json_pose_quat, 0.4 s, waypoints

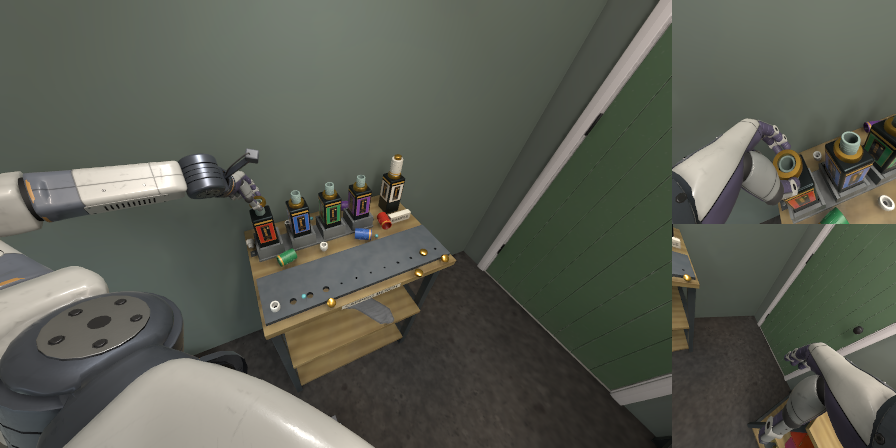R 427 -456 270, 0 0 -100, 100 0 0, 96, tips 15 -12 123, 21 106 124, 4 106 125, -13 107 122, -28 104 102. L 455 522 215, 34 -17 -93, -56 -82 -6, 41, tips 15 -18 124, 24 -74 125, 6 -75 125, -10 -43 56, -22 -42 51. Base. Head 32 44. Camera 119 43 642, 61 38 -69, 53 -85 0
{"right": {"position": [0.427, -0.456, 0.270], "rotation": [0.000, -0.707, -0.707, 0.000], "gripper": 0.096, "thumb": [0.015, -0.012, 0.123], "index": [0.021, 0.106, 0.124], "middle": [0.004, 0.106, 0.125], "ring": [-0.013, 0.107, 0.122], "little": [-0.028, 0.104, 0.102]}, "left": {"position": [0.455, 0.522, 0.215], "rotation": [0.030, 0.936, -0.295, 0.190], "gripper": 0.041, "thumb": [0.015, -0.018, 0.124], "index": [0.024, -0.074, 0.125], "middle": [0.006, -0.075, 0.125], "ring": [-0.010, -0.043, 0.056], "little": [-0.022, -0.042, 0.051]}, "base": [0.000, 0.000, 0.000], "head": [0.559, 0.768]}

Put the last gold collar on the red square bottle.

{"left": {"position": [0.455, 0.523, 0.186], "gripper": 0.026, "thumb": [0.016, -0.030, 0.122], "index": [0.023, -0.068, 0.124], "middle": [0.006, -0.068, 0.123], "ring": [-0.011, -0.043, 0.056], "little": [-0.022, -0.041, 0.052]}}
